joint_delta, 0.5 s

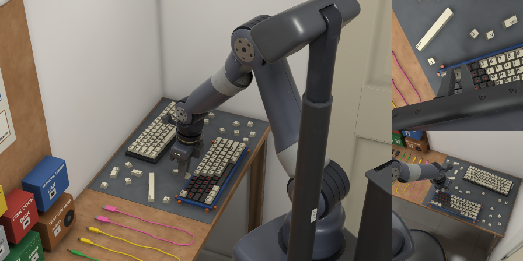R joints -15 36 102 3 34 -19, 467 117 72, 12 7 -99, 52 -85 1, 14. Torso joints 497. Base. Camera -745 835 1252, 68 -43 -59, -54 -84 -2

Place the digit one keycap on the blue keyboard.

R478511523510468493496 B500500500
